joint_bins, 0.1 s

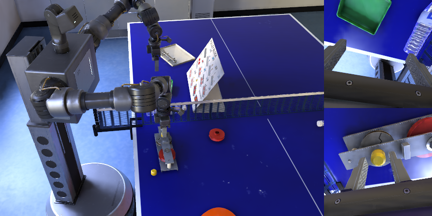R joints 98 1 -113 92 -67 7 -15, 497 -27 90, 0 0 -100, 26 -96 0, 40. L joints 131 57 -125 129 -77 18 -6, 401 378 236, -1 0 -100, 27 -96 0, 110. Torso joints 694. Camera 641 -1153 1160, -10 77 -63, 99 12 -1

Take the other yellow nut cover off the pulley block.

127 128 128 128 128 127 128 93 128 128 128 128 128 128 128 255 128
